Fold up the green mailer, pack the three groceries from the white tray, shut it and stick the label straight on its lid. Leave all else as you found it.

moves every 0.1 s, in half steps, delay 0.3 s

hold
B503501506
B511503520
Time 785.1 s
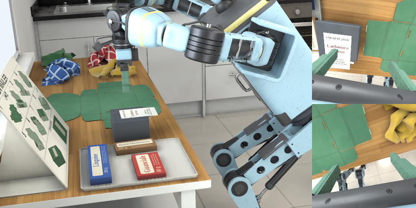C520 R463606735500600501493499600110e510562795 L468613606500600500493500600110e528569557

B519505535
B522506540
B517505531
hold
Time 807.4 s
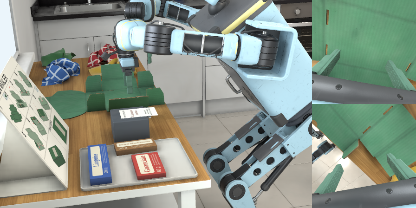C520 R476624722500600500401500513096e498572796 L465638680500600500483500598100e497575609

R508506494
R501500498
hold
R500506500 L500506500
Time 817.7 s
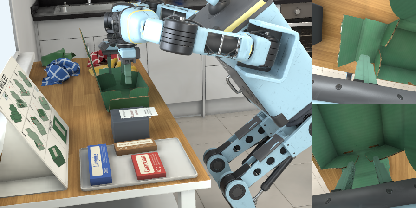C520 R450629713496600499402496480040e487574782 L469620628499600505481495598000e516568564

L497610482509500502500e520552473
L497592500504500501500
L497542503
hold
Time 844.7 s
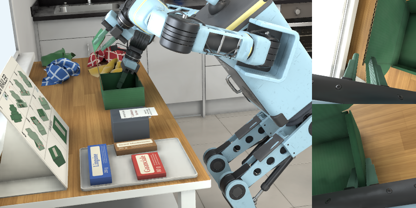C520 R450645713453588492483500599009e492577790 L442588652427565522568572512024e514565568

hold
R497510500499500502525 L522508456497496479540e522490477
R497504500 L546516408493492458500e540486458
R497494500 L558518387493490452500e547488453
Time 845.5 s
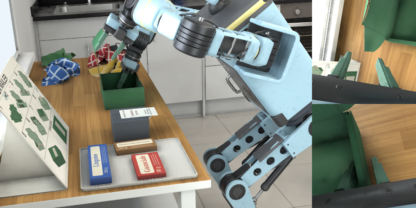C520 R450644712454588492483500599039e492576790 L452592629447583515585552514064e525564557

R505398525507498451500 L510528383495496478500e537512466
R495422553504498464500 L497534385496498483500
R482448581502500478500 L487536388496498486500
R473464600502500486500 L482536388495498488500
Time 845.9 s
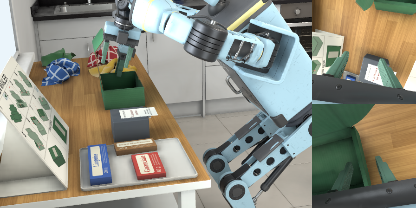C520 R451626715477597497484499599050e493568788 L460596604474596508596525516064e532566550

R472468602502500488500 L482534388495498488500
R472470602503500487500 L483534387495498488500e504510495
R474472593502500488500 L483536387495500488500e497508500
R484484557502500494500 L480534390495500488500e485506508
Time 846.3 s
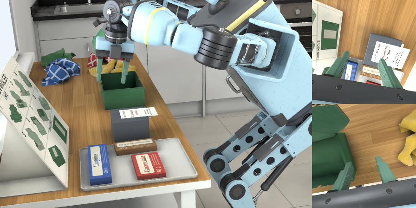C520 R447615733493600498484501599050e499568795 L457604580484598506597515517064e535572546

R493494520 L480534390495498488500
L482532391496498489500
R498500499500500500500 L482532396495498491500
L487522434495498493500
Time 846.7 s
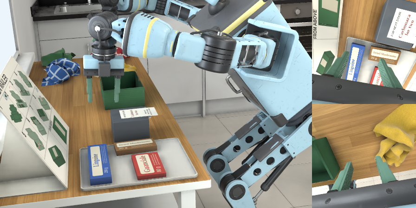C520 R443610748500600499484501599050e501569798 L454611556493600503598506517064e532573548

L495508478497500497500
hold
hold
R501500498
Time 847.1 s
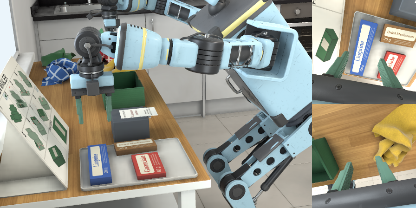C520 R443610748500600499484501599050e501569798 L451617538500600501598500518064e526575552

hold
L498516499
L498552499
L500582497500502500500
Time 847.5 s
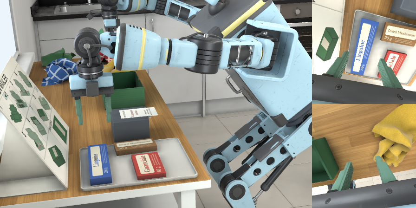C520 R443610748500600500483500599050e501569798 L451617539500600500598500518064e526575552

L500590497e505536488
L500584497e506530492
L500570497e501528496
L500556500e500524497
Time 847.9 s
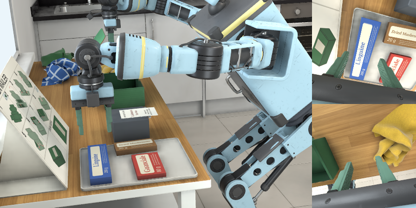C520 R443610748500600500484500599050e501569798 L451631538500600500599500517064e527581550

L500544500e498520499
L500528500e501512498
L500514500e500502500
Le500498500
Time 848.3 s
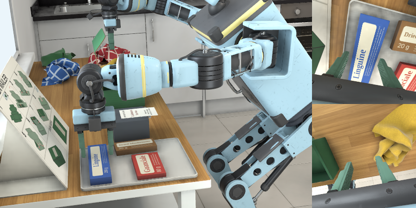C520 R443610748500600499484501599050e501569798 L451643538500600500599500517064e528586549

hold
L500500500500500500460
L500500500500500500460
L500500500500500500460
